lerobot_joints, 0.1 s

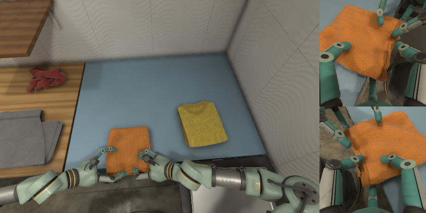R joints 88 56 -104 132 -127 34 -47, 436 -77 26, 32 72 -62, 67 -63 -39, 42, tips 0 -31 145, 24 14 145, -24 14 145. L joints 75 48 -87 131 -135 48 -47, 442 28 26, 32 -72 -62, -66 -64 39, 104, tips 0 60 147, 52 -30 146, -52 -30 146. Torso joints 199. Base. Camera 281 -144 729, 52 -4 -86, -9 -100 0
{"right_j1.pos": 88.1, "right_j2.pos": 56.3, "right_j3.pos": -103.5, "right_j4.pos": 132.0, "right_j5.pos": -127.4, "right_j6.pos": 34.0, "right_j7.pos": -46.6, "right_grip.pos": 30, "right_thumb_x.pos": 0.0, "right_thumb_y.pos": -31.0, "right_thumb_z.pos": 145.2, "right_index_x.pos": 24.3, "right_index_y.pos": 14.2, "right_index_z.pos": 144.8, "right_middle_x.pos": -24.4, "right_middle_y.pos": 14.1, "right_middle_z.pos": 144.8, "left_j1.pos": 75.5, "left_j2.pos": 48.2, "left_j3.pos": -87.0, "left_j4.pos": 131.1, "left_j5.pos": -135.4, "left_j6.pos": 48.4, "left_j7.pos": -47.0, "left_grip.pos": 73, "left_thumb_x.pos": 0.0, "left_thumb_y.pos": 59.7, "left_thumb_z.pos": 146.6, "left_index_x.pos": 51.9, "left_index_y.pos": -30.3, "left_index_z.pos": 146.4, "left_middle_x.pos": -51.6, "left_middle_y.pos": -30.2, "left_middle_z.pos": 146.4, "t1.pos": 198.6, "forward.pos": 0.0, "left.pos": 0.0, "turn_left.pos": 0.0}

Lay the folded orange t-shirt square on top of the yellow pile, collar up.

{"right_j1.pos": 87.7, "right_j2.pos": 56.7, "right_j3.pos": -103.6, "right_j4.pos": 132.1, "right_j5.pos": -127.7, "right_j6.pos": 33.7, "right_j7.pos": -46.8, "right_grip.pos": 21, "right_thumb_x.pos": 0.0, "right_thumb_y.pos": -27.7, "right_thumb_z.pos": 145.1, "right_index_x.pos": 21.1, "right_index_y.pos": 12.7, "right_index_z.pos": 144.6, "right_middle_x.pos": -21.2, "right_middle_y.pos": 12.5, "right_middle_z.pos": 144.6, "left_j1.pos": 75.2, "left_j2.pos": 46.6, "left_j3.pos": -86.7, "left_j4.pos": 130.9, "left_j5.pos": -137.1, "left_j6.pos": 49.6, "left_j7.pos": -45.7, "left_grip.pos": 68, "left_thumb_x.pos": 0.0, "left_thumb_y.pos": 55.7, "left_thumb_z.pos": 146.6, "left_index_x.pos": 46.9, "left_index_y.pos": -26.8, "left_index_z.pos": 146.4, "left_middle_x.pos": -47.1, "left_middle_y.pos": -26.7, "left_middle_z.pos": 146.4, "t1.pos": 198.5, "forward.pos": -0.1, "left.pos": 0.0, "turn_left.pos": 0.0}
